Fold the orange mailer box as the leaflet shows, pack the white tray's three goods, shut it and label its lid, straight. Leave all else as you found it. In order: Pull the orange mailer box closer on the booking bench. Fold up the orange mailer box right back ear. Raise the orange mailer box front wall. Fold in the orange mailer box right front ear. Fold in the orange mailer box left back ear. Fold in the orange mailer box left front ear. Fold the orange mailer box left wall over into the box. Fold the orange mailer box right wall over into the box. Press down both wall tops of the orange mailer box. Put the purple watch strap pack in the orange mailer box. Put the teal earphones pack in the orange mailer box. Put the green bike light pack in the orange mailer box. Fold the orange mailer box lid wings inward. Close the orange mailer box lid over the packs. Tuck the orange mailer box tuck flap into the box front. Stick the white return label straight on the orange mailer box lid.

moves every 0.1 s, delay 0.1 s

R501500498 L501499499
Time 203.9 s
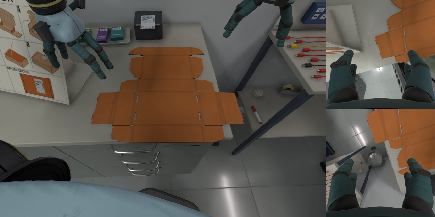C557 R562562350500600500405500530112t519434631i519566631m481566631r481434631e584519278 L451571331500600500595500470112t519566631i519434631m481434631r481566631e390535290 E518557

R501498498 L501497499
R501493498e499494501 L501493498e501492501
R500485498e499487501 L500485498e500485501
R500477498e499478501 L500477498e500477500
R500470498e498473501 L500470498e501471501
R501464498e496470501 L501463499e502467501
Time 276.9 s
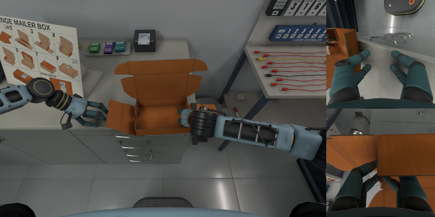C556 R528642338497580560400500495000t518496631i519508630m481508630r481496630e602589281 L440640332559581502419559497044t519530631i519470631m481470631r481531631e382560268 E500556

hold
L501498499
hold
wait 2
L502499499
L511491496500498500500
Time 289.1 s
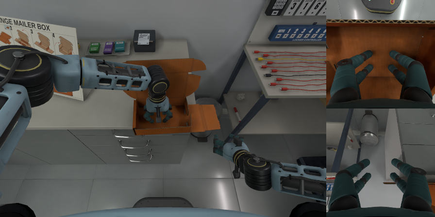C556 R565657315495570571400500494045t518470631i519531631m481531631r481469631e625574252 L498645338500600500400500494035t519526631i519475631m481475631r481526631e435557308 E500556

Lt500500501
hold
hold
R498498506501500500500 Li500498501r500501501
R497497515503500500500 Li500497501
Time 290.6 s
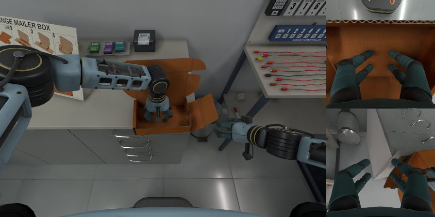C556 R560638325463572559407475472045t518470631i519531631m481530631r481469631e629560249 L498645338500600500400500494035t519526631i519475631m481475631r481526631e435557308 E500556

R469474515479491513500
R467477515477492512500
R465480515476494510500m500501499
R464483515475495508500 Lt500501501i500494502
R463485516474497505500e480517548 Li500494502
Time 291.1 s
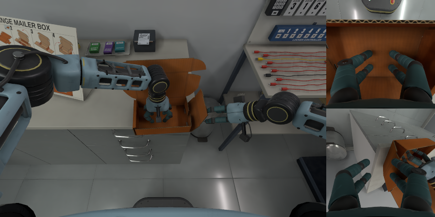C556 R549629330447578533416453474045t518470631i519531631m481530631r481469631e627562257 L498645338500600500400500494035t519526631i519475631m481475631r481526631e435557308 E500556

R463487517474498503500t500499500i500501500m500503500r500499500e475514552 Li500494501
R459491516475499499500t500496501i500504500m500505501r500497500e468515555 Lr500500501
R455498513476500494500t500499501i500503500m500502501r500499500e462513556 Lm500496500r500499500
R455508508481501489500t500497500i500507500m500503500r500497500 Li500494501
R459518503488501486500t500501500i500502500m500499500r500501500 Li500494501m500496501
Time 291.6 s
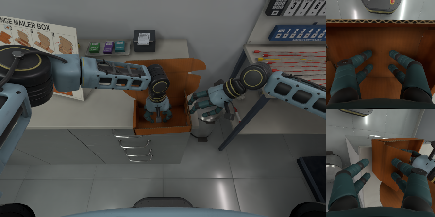C556 R534626336446584503416446490047t518467632i519531631m481533631r481468631e617569277 L497645338500600500400500494035t519525631i519474631m481474631r481527631e435557308 E500556

R469525500495501482500t500512499i500489500m500488500r500512500 Lm500497501
R479529499499501480500t500512500m500488500r500512500
R489527500501501479500t500513500i500488500m500488500r500512500 Lt499502500
R495522500502500480500t500499500i500488500m500488500r500501500 Lm500498501
R496524500501500482500t500500499i500488500m500488500 Lt500503500
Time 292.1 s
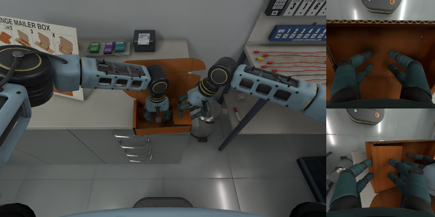C556 R525633336466594498406466494034t518475632i519525631m481525631r481474632e604571291 L497645338500600500400500493036t518525631i519474631m481473631r481526631e435557309 E500556

R496520501501500485500t500508498i500493498m500493498r500511497
R500512501501501487500t500509498i500499498m500499498r500512497
R501509500501500489500 Lt500502501
R501508500501500491500t500507498i500499498m500498498r500511497
R501507500501500493500t500506498i500496498m500496498r500510497
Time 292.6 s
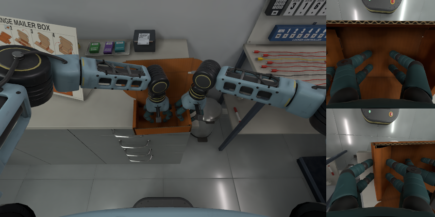C556 R525638336486599499401486494024t518479630i519519630m481519630r481479630e597571296 L497645338500600500400500494036t518526631i519474631m481474631r481527631e435557308 E500556

R501506500501500495500t500506498i500494498m500494498r500510497
R502504500501500496500t500506498i500493498m500493498r500510497
R503502500500500498500t500506499i500492498m500493498r500510497
R504501500500500501500t500506499i500491498m500491498r500511497
R505500501500500503500t500506499i500490497m500490497r500511497
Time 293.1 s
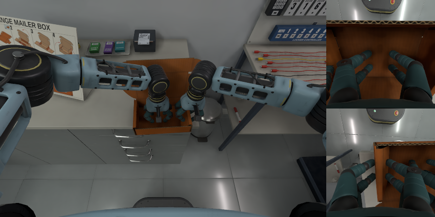C556 R527639336492600500401492494019t518482629i519518629m481518629r481482629e595571297 L498645338500600500400500494036t518526631i519473631m481474631r481526631e435557308 E500556

R506499501500500504500t500507498i500487496m500488496r500512496
R506499501500500505500i500485495m500486495r500513496 Lt501503501i500496501
R504498500499500506500t500507498m500486495r500514495
R502497500499500506500t500508497i500486494m500486494r500514494 Li500497502r500500501
R502496500500500506500t500508497i500484493m500484493r500515493 Lm500498501
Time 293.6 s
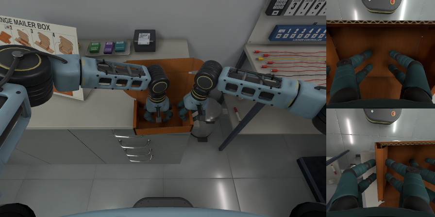C556 R528639336486599499401486494016t518484629i519516629m481516629r481484629e598571295 L498645338501600500400501494036t519525631i519473631m481473631r481526631e435557308 E500556

R502496500500500506500t500509497i500483493m500483493r500516493 Lt500504502
R502495500500500506500i500482492m500482492r500517493 Lt500503501i500497501m500499500
R502495500500500506500t500510496i500481491m500481491r500518492
R502494500500500505500t500511495i500480490m500480490r500519491 Li500497501
R501494500500500505500t500512495i500479489m500479490r500520490
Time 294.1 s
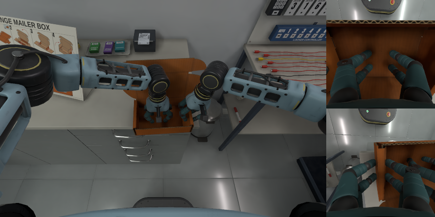C556 R528638336479598498402479494014t518485629i519515629m481516629r481485629e601572293 L498644337500600500400500494037t519526631i519473631m481473631r481526631e435557308 E500556

R502494500500500505500i500478489m500478489r500521490 Li500498501
R502493501500500505500t500513494i500477488m500477488r500522489
R502493501500500505500i500476487m500476487r500524488
R501493501500500505500t500514493i500475486m500475486r500524487
R501494500t500515493i500474485m500474485r500525486 Li500498501
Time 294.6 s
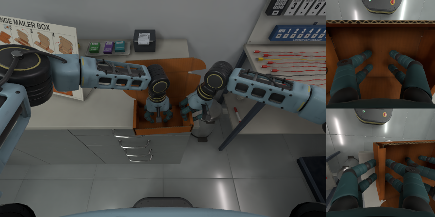C556 R529638336473596498404473494013t518485629i519514629m481514629r481486629e603572291 L498644337501600500400501494037t519526631i519473631m481474631r481526631e435557308 E500556

Rm500476486r500526485
Rt500514494r500526485
Rt500515493i500477486m500477486r500527484 Lr500499499
hold
Lt499502500
R500498500501500496500t500509496i500483490m500483491r500520489
R499501500501500489500t500506498i500488494m500488494r500515493e488494512 Lt499501500
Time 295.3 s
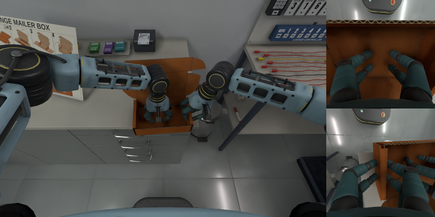C556 R528637336471596498404471494008t518487628i519511628m481511628r481487629e603572290 L498644337501600500400501494037t519527631i519474631m481474631r481525631e435557307 E500556

R498504500501500484500t500503499i500492496m500492496r500511495 Lm500498501
R497506500501499481500t500502500i500494498m500495498r500508497
R497506500502499481500t500501500i500497498m500497499r500507497 Lt500498500i500504500m500504500r500497500
R497507500502500482500i500498499m500498499r500505498 Lt500494499i500510498m500509498r500491498
R497507500501500484500t501500500i500499499m500499500r500504498 Lt500492498i500513497m500512497r500489497
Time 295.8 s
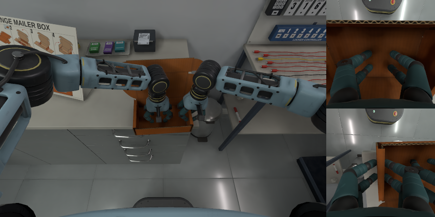C556 R528639336492600499401492493009t518486629i519511628m481512628r481486629e597570296 L498645338501600500400501493037t518527631i519474631m481474631r481524630e435557308 E500556

R497508500501500485500t500499500i500499500m500501500r500503499 Li500512497r500492498
R497506499500500489500i500499500r500502499 Lt500494500i500507499m500503500r500498500
R498505499500500493500i500501500 Lt500498501i500501501m500498501r500503502
Rt500504500i500497500m500495499r500506499 Lt500500501i500497501m500495501r500505501
Rm500496499 Li500495501m500494501r500505501
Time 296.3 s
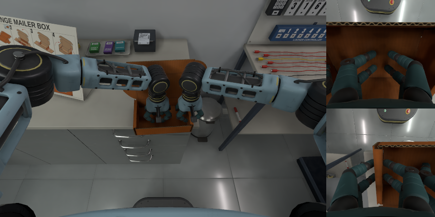C556 R528641336508600501400508494011t518484629i519512628m481513628r481485629e590570300 L498645338500600499400499494023t518523630i519483629m481484629r481517629e436557308 E500556

R500501499 Lt500501501i500494501r500506501
Ri500496499 Li500494502m500494502
Lt500502502i500494502r500505502
R500501499500500501500t500507498i500489495m500489496r500512495 L500499500m500494502
R500500499500500504500t500510496i500485493m500485493r500517493 L500488500t500502501r500504501
R500499499500500506500i500484492m500485493 L499476500i500495501
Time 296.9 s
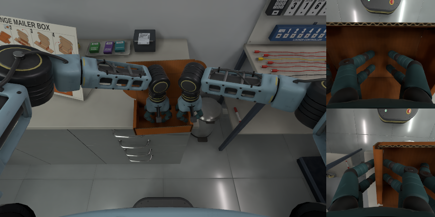C556 R528640336508600501401508494008t519486630i519511628m481511628r481487629e589570300 L498645337499600499400499494028t518523631i519479630m481479630r481522630e436557308 E500556

R500499499499500507500m500485493 L499464499t500499500i500501500m500501500r500499500
R501498503499500506500 L495455501500501499500t500494499i500508499m500508499r500492499
R503499511500501504500 L488449507500502499500t500496500i500504500m500504500r500496500e484473497
R504499519500502502500m500484492 L481453515500503494500t500496501i500504501m500504501r500496501e474479494
R505500524500503501500 L477467522500503487500t500497501i500503501m500503501r500497501
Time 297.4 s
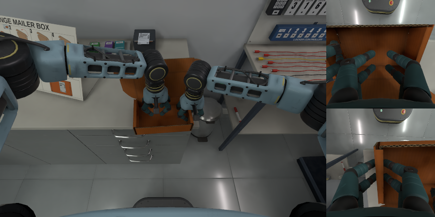C556 R529640337501600500400501494007t519487629i519511628m481511628r481488629e592570298 L496630339501600500400501495023t518520631i519481630m481481630r481519630e431550307 E500556

R505500526500503501500 L476481527500503480500t500496500i500504500m500504500r500496500
R505499527500503501500 L474491530500503476500t500494500i500505500m500505500r500495500
R505499526501503500500t500508497i500484491m500483491r500514494 L474496531500502474500t500494500i500505500m500505500r500495500
R505499526501503500500i500484492m500484492 L474498532501502474500t500495500i500505500m500505500r500495500
R504500521t500504499i500492497m500492497r500507498 L478500526501502478500t500494500i500505500m500505500r500495500
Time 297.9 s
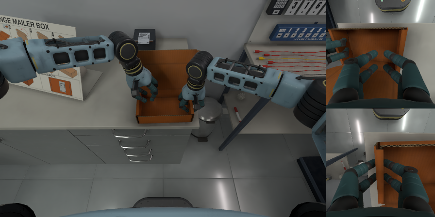C557 R531640348500600499400500498007t519487629i519511628m481511628r481488629e589570300 L488623349528596499404528499010t518513631i519487631m481486631r481513631e417551302 E500556

Rt500499500i500501500m500501500r500499500 L486501517501501484500t500494500i500505500m500505500r500495500
Rt500498500i500502500m500502500r500498500 L493502507501500490500t500495500i500505500m500505500r500495500
Rt500496500i500504500m500504500r500496500 L497502502501500493500t500495500i500505500m500505500r500495500
R502493499500500501500t500493501i500508501m500508501r500492501e501493501 L499503499501500494500t500498499i500503499m500503499r500497499
R502483499500500503500t500492501i500510502m500510502r500491501e505491500 L499503499500500494500t500491496i500512495m500512495r500489495
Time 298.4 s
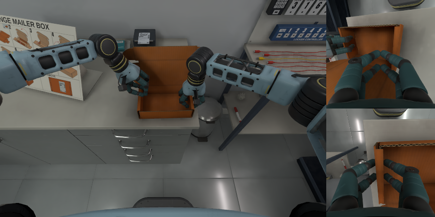C557 R531640352500600500400500500014t519483630i519514629m481515629r481485629e587570301 L483623355546589499411546500000t518506632i519492632m481493631r481507631e410557298 E500556

R502472499500500508500r500493501 L500503499500500495500r500489495
R502466499500500514500t500499501i500503502m500502502r500499501 L500503499500500495500t500496499i500506498m500505498r500495498
R502466499500500518500t500503501i500497501m500497501r500503501 L500503498500500495500
R501471500500500521500 L499502498500500495500i500505498m500504498r500496498
R498480501500500523500t500505500i500495500m500495500r500504500 L499502499500500495500t500497498
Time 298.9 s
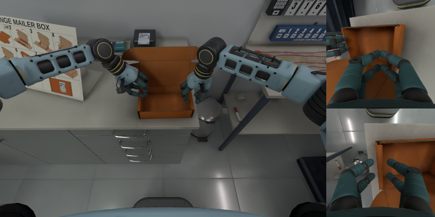C557 R532630352485599500401485500025t519479631i519520631m481521631r481479631e593567299 L483625355552585499415552500000t518505631i519493631m481494631r481506631e408560297 E500556

R496490502500500524500t500506500i500495500m500495500r500505500 L499502499500500495500
R495496503500500524500t500506500i500495500m500495500r500505500 L499503499500500495500m500504498
R495500504500500524500t500505500i500495500m500495500r500505500 L499503499500500495500
R494500504500500524500t500506500i500495500m500495500r500505500 L499503498500500494500
R494501503500500523500t500506500i500495500m500495500r500505500 L499503499500500494500i500504497
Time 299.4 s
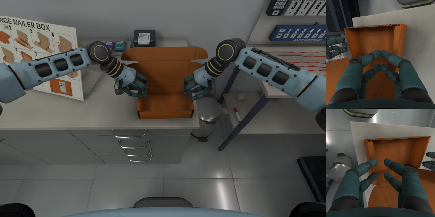C557 R529626354455590500410455500010t519487631i519513631m481514631r481486631e600570293 L483626355558582499418558500000t518506631i519493631m481494631r481506631e406563296 E500556

R496505502500501519500t500506500i500495500m500495500r500505500 L499506499
R497512501t500506500i500495500m500495500r500505500 L500512499t500497499i500504498
R499515500i500495500m500495500r500505500 L500515499m500504498r500496498
R499515500i500495500m500495500r500505500 L500516498t500498499
R500514499t500504498i500495498m500496498r500504498e496503502 L500514498
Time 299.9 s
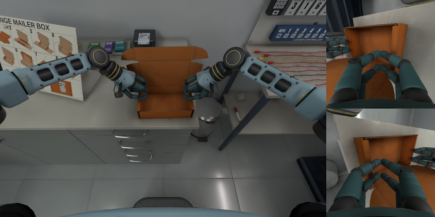C556 R527629355439579500421439500000t519494632i519508632m481507631r481493631e601576290 L483630355561579499421561500000t518505631i519493631m481494631r481506631e406566295 E500556

R500513499t500505498i500493497m500494497r500505498 L500512498
R500513498t500507497i500489495m500490495r500507497 L500513498500500500500t500493496i500514493m500513493r500489494e504505501
Rt500511494i500479489m500480489r500514492 Lt500488494i500523488m500522488r500482490e503503501
Rt500514492i500473485m500473485r500519489 Lt500488494i500525486m500525486r500481489
R500509499
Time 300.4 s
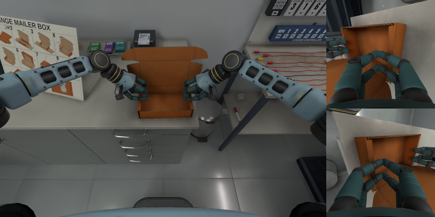C556 R528632356438579501421438500000t518499629i519509632m481509632r481499628e600577291 L483632356562579500421562500000t518501628i519491631m481492631r481502628e407567296 E500556

Rr500517490 L501509499
Rt500511494
Lt500489494i500526485
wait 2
R503495499500498500500 L497496497500499499500
R509475499500497500500 L489476494500497499500
R519460495500497496500i500473484 L479460488500497503500t501494497i500521489m500521489r500488494
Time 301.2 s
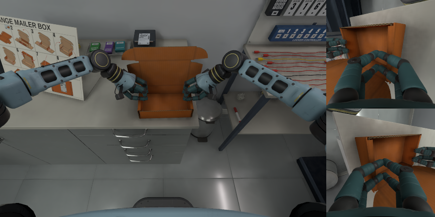C556 R528632356439579500421439500000t518500629i519509632m481509632r481500628e600577292 L482632357561579500421561500000t518500628i519491631m481491631r481501628e407567297 E500556

R528452488500498490500 L468449480500498509500t501510501i500501497m500501497r500507500
R535458478501499483500t500513492 L460451471500499516500t500525502i500480500m500480500r500527503e470461480
R541468473500500479500i500474485 L455457467499500521500t500528502i500472500m500473500r500532502
R543478469500500476500 L453461467499500524500t500524501i500475501
R544487467500501475500 L452464467499501525500
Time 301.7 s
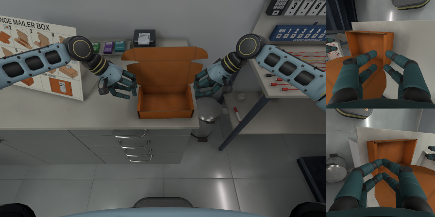C556 R538618351450587499413450498000t518498630i519508632m481508632r481499629e608569287 L470616348550586502414550498028t518523631i519479631m481479631r481521631e396556288 E500556

R543491463500501474500 L451465465499501526500
R542493460500501474500t500510494i500479488m500479488r500513492 L450466463499501526500
R541493457500501474500t500503499i500489495m500489495r500503498 L449468461499501526500
R539493456500501474500t501500500i500495497m500494497r500498500 L448470461499501526500
R532494464500501479500m500495498 L457477468498501522500
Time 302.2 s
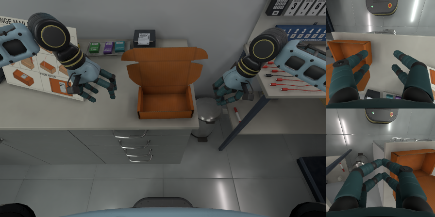C556 R555614337481598500402481499000t518497630i519508632m481508632r481498629e617562279 L451604335520598501402520499054t519535631i519465631m481465631r481535631e387546278 E500556

R520496477499500486500t500501499m500495497 L472486480
R510498489i500495498r500501499 L486493490499500508500
L495498497
Rt500501499
hold
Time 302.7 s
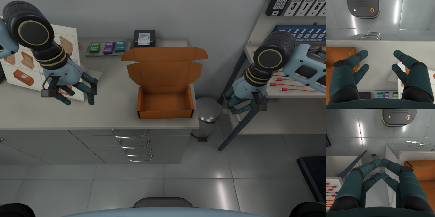C556 R564613328499600500400499499000t519495630i519508631m481507631r481494630e620559276 L440598328501600500400501499054t519535631i519465631m481465631r481535631e385544274 E500556

hold
Ri500496498
hold
R500500498 L500500498
hold
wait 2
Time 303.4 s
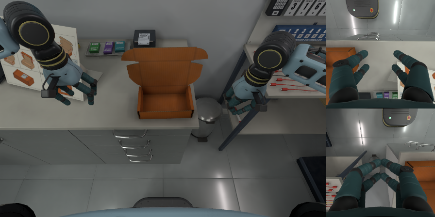C556 R564613328500600500400500499000t519495630i519508631m481507631r481494630e620559275 L439598327500600500400500499054t519535631i519465631m481465631r481535631e385544273 E500556

hold
hold
B500501498
B499503493
B497507486
L499499498 B495510479
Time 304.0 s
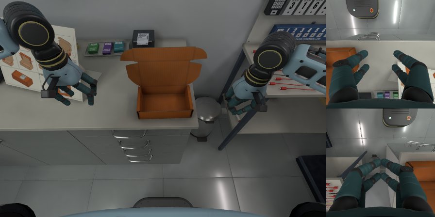C557 R564613328500600500400500499000t519495630i519508631m481507631r481494630e620559276 L439598327500600500400500499054t519535631i519465631m481465631r481535631e384544273 E500556

B494513473
B493517466
B492520459
B490523453
B489526448
